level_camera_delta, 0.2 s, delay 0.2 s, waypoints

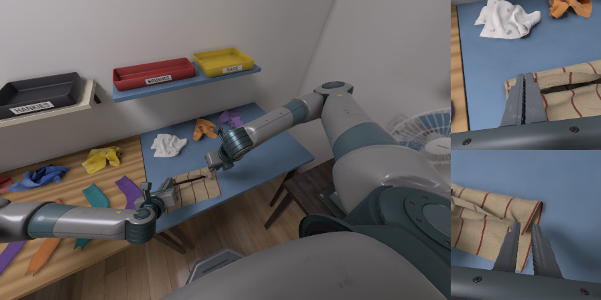R -49 553 370, -33 91 26, 88 19 44, 19. L -244 588 325, -7 56 83, 98 -14 17, 2. Base. Head -23 49. Camera 649, 0 76 65, 100 0 0

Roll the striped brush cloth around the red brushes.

R500500500500500500500 L500500500500500500508
